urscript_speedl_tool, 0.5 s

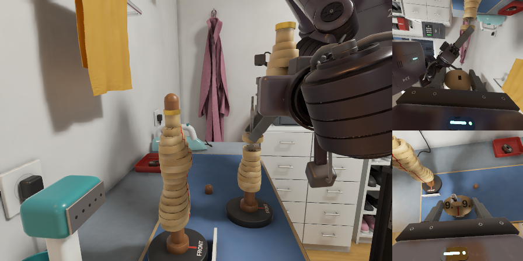R 133 119 511, -57 82 8, 14 0 99, 70. L 145 18 371, 11 0 99, -99 0 11, 55. Base. Camera 350, 0 21 98, 100 2 0

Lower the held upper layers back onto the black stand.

speedl(in_tool([-0.021, 0.000, 0.029, 0.00, 0.00, 0.00]), a=5) # right
rq_move(115) # right
speedl(in_tool([0.000, 0.000, 0.000, 0.00, 0.00, 0.00]), a=5) # left
rq_move(150) # left
set_base([0.000, 0.000, 0.000])
